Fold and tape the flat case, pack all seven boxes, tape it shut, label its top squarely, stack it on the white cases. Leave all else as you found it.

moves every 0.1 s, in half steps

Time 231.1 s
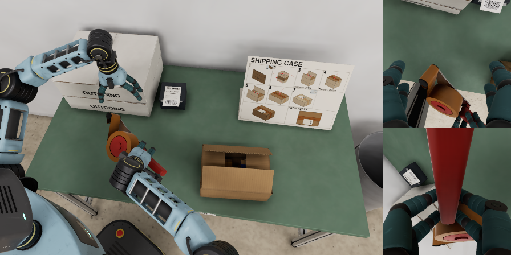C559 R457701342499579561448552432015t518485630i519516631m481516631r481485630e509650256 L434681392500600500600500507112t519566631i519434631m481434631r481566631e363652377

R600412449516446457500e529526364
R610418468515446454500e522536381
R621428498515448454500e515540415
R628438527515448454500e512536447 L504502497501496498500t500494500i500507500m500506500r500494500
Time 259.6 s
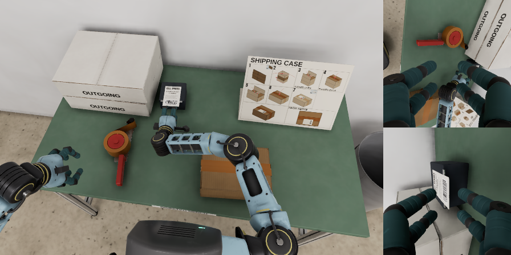C559 R473738409507542590497591458029t518478631i519523631m481523631r481477631e536684337 L408679325510584553483449584028t519522631i519478631m481477631r481522631e365671243

hold
hold
hold
hold
R493510514e480504494
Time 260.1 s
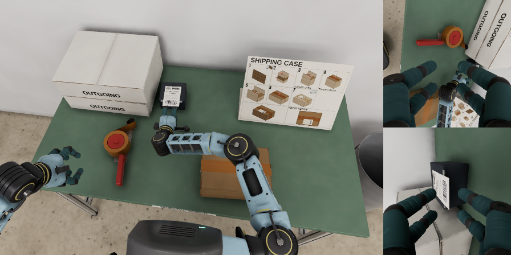C559 R473738409507542590497591458029t518478631i519523631m481523631r481477631e536684337 L409679325510584553484449584028t519522631i519478631m481477631r481522631e365671243

R483522532500498500500e458510489
R485530546e451520485
R494530551
R501524550
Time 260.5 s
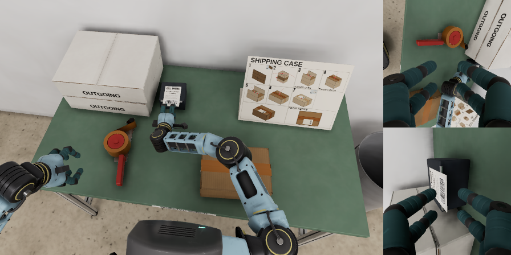C559 R470742416507542590497591458029t518478631i519523631m481523631r481477631e529687335 L409679325510584553484449584028t519522631i519478631m481477631r481522631e365671243

R505516546
R505508541
R505504537
R505502525
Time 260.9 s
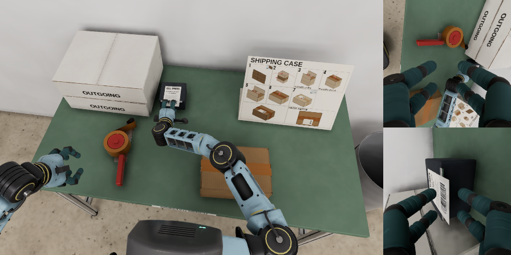C559 R471744423507543590497591458029t518478631i519523631m481523631r481477631e525690333 L409679325510584553484449584028t519522631i519478631m481477631r481522631e365671243

hold
hold
hold
hold
Rt500505500i500496500m500495500r500505500
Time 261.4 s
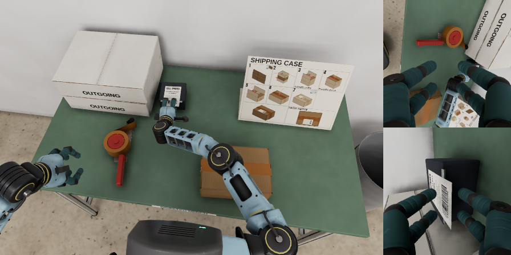C559 R471745425507542590497591458029t518478631i519523631m481523631r481477631e524691332 L409679325510584553484449584028t519522631i519478631m481477631r481522631e365671243

hold
Rt500505500i500496500m500494500r500505500
Rt500505500i500496500m500494500r500505500
Rt500505500i500496500m500494500r500505500
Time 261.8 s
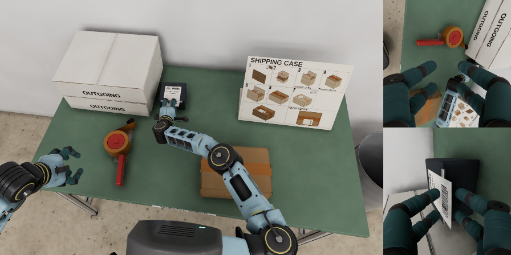C559 R471745425507542590497591458019t518484631i519519631m481517631r481482631e524691332 L409679325510584553484449584028t519522631i519478631m481477631r481522631e365671243

Rt500505500i500496500m500494500r500505500
Rt500505500i500496501m500494500r500505500
Rt500505500i500496501m500494500r500505500
Rt500505500i500496500m500494500r500505500
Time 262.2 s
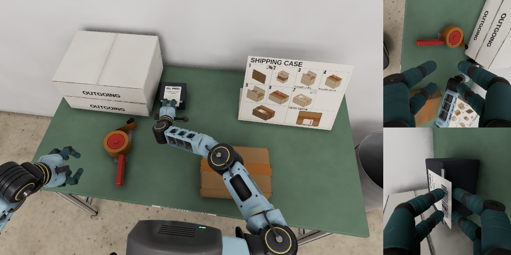C559 R471745425507542590497591458008t518490631i519514631m481510631r481488631e524691332 L409679325510584553484449584028t519522631i519478631m481477631r481522631e365671243

Rt500505500i500494500m500494500r500505500
Rt500505500i500494500r500505500
Rt500501500i500495500r500501500
Ri500494500m500498499
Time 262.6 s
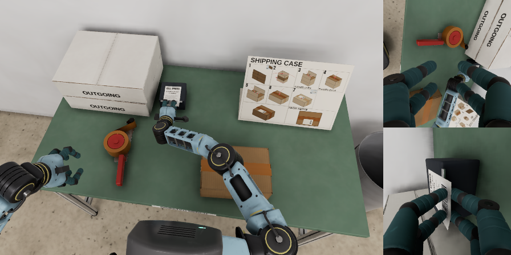C559 R471745425506542590497591458000t518493632i519509632m481507632r481491632e524691332 L409679325510584553484449584028t519522631i519478631m481477631r481522631e365671243

Rt500512494i500485492m500483491r500516492
Rt500522487i500472482m500470480r500530481
Rt500529481i500465471m500462469r500539470
Rm500463470r500537471
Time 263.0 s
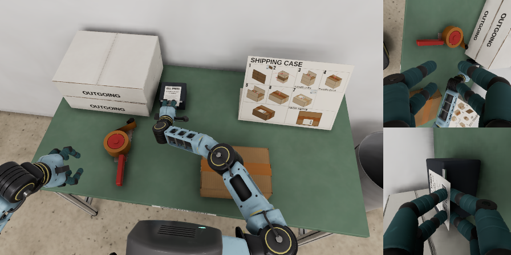C559 R471744425507542590497591458000t518495631i519506631m481505631r481494630e524691332 L409679325510584553484449584028t519522631i519478631m481477631r481522631e365671243

Rt500526482r500535472
R502498492t500526483i500466473
R502492488r500535473
R502484479
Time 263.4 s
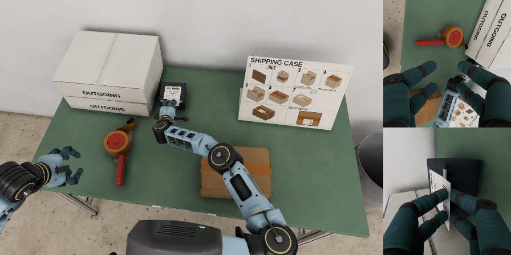C559 R471744425507542591497591458000t518495630i519505630m481505631r481495630e524691333 L409679326510584553484449584028t519522631i519478631m481477631r481522631e365671243

R500478470
R500468462
R501456460
R501452460
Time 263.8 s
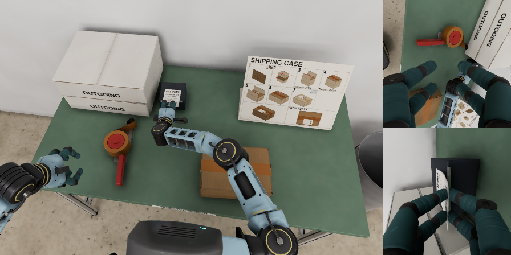C559 R471740420506542590497591458000t518495630i519505630m481504631r481495630e528686335 L409679325510584553484449584028t519522631i519478631m481477631r481522631e365671242

R500450457
R499440459
R501426464
R501414469
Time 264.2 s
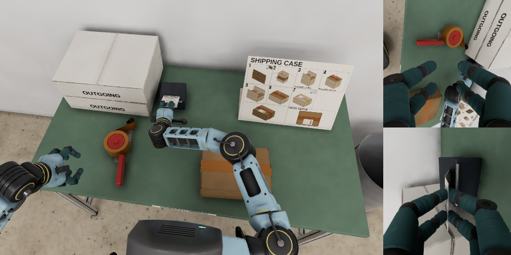C559 R470731414506542590497591458000t518495630i519505630m481504631r481495630e533680336 L409679325510584553484449584028t519522631i519478631m481477631r481522631e365671243

R502408474e517444502
R501420480
R502448488
R502472492
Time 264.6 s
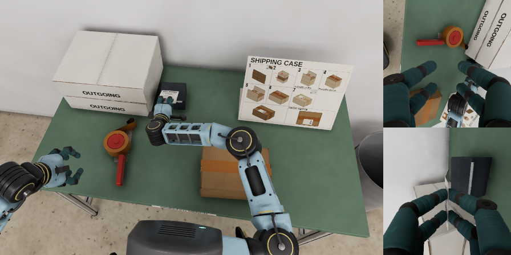C559 R470718410506542590497591458000t518495630i519505630m481504631r481495630e536672337 L409679325510584553484449584028t519522631i519478631m481477631r481522631e365671243

hold
hold
hold
hold
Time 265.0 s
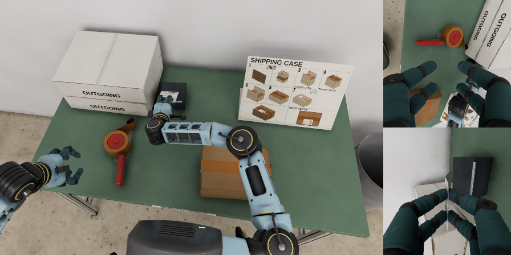C559 R470717410506542590497591458000t518495630i519505630m481504631r481495630e536671337 L409679325510584553484449584028t519522631i519478631m481477631r481522631e365671243

R503488499e498490499 L504488497e499488502
R503472499e498474499 L503472499e499472502
R503456499e498458499 L503456499e500456500
R502450496i500466472m500464471e498452499 L504448497e500450500
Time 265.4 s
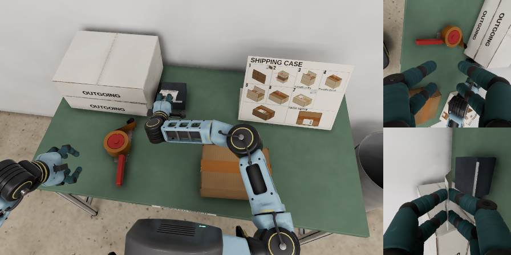C559 R470714410506542590497591458000t518495630i519505630m481504631r481495630e536668337 L409675325510584553484449584028t519522631i519478631m481477631r481522631e365668243

R502454496e498456499 L504454497e500454500
L502470496
hold
hold
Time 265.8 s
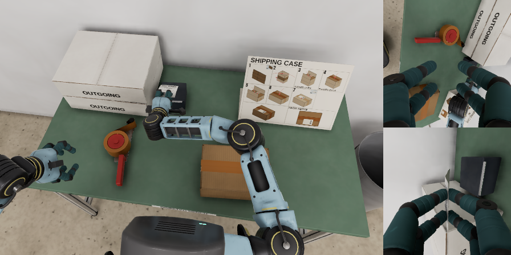C559 R470708410507542590497591458000t518495630i519505630m481504631r481495630e536662337 L409670325510584553484449584028t519522631i519478631m481477631r481522631e365662243

R503496499 L503496499
hold
hold
hold
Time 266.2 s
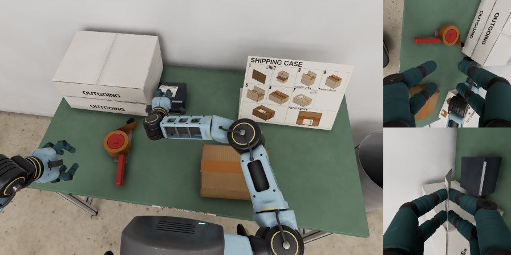C559 R470708410507542590497591458000t518495630i519505630m481504631r481495630e536662337 L409670325510584553484449584028t519522631i519478631m481477631r481522631e365662243

B499498496
B495493484
B490485467
B486478451
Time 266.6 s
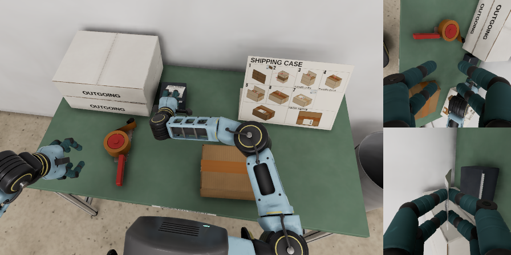C559 R481708410511542590495591458000t518495630i519505630m481504631r481495630e545662333 L415670328513584552488449585028t519522631i519478631m481477631r481522631e369662248

B483474442
B482473440
B484475446
B488481457
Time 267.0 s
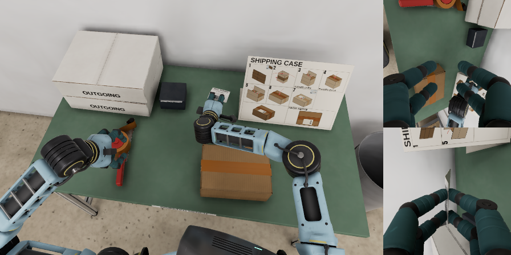C559 R525708403526542587487591460000t518495630i519505630m481504631r481495630e572662317 L447669334521584549503449586028t519522631i519478631m481477631r481522631e384662264

B493489474
hold
hold
Rt500525484
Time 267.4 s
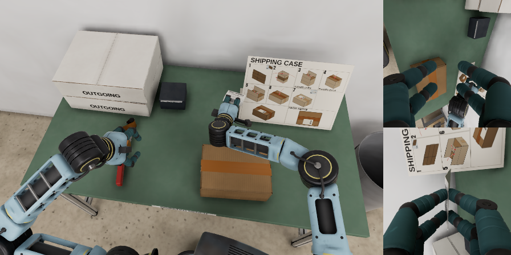C559 R535708401530542585486591460000t518495630i519505630m481504631r481495630e579662312 L453670336524584548507449586028t519522631i519478631m481477631r481522631e389662268

hold
hold
hold
hold
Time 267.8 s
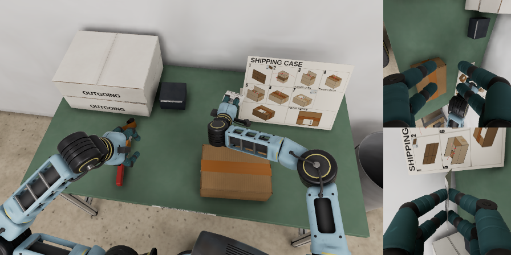C559 R535708401530542585486591460000t518495630i519505630m481504631r481495630e579662313 L453669336524584548507449586028t519522631i519478631m481477631r481522631e389662268

hold
hold
hold
hold
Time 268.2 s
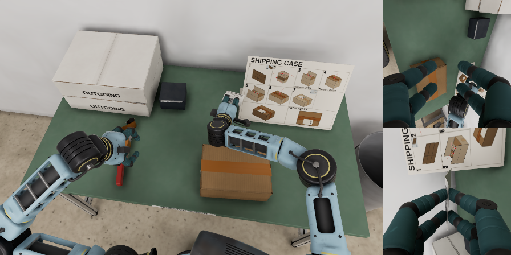C559 R534708401530542585486591460000t518495630i519505630m481504631r481495630e579662313 L453670336524584548507449586028t519522631i519478631m481477631r481522631e389662268

R510498469493478501500 L544528498490498506500
R517498441484456501500 L583558501479498509500
R525498418479438500500 L617580501471498512500
R530498409478430502500 L632588502467496514500
